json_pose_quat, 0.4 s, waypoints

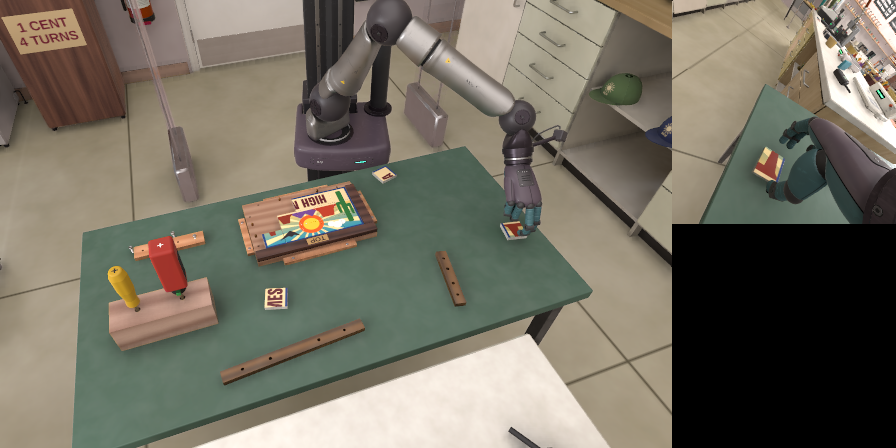R 467 440 896, 0 0 -100, 99 12 0, 58, tips 15 10 124, 23 83 125, 6 83 125, -10 40 66, -21 39 60. Base. Camera 1212 -4 1675, -69 1 -73, 2 100 0
{"arm": {"position": [0.467, 0.440, 0.896], "rotation": [0.002, -0.662, -0.750, 0.000], "gripper": 0.058, "thumb": [0.015, 0.010, 0.124], "index": [0.023, 0.083, 0.125], "middle": [0.006, 0.083, 0.125], "ring": [-0.010, 0.040, 0.066], "little": [-0.021, 0.039, 0.060]}, "base": [0.000, 0.000, 0.000]}

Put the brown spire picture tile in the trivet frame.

{"arm": {"position": [0.467, 0.440, 0.865], "rotation": [0.001, -0.666, -0.746, 0.000], "gripper": 0.059, "thumb": [0.014, 0.010, 0.124], "index": [0.023, 0.084, 0.125], "middle": [0.007, 0.083, 0.125]}, "base": [-0.001, -0.001, 0.000]}
